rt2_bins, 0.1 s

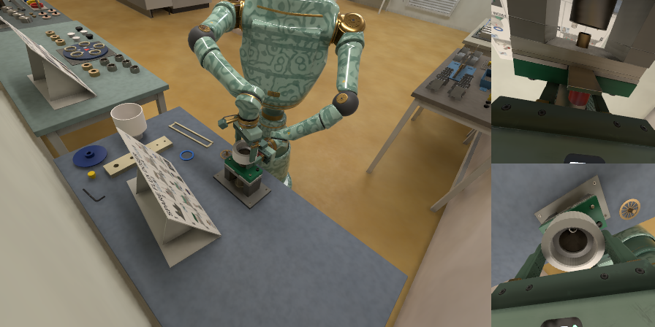R 545 -36 201, 0 0 -100, -71 -71 0, 90. L 542 -34 134, 86 -51 0, 51 86 0, 39. Base. Camera 1162 80 792, -68 -12 -73, -25 97 7

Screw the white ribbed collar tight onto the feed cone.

0 128 128 127 127 129 127 10 128 128 128 128 128 128 186 128 128 128
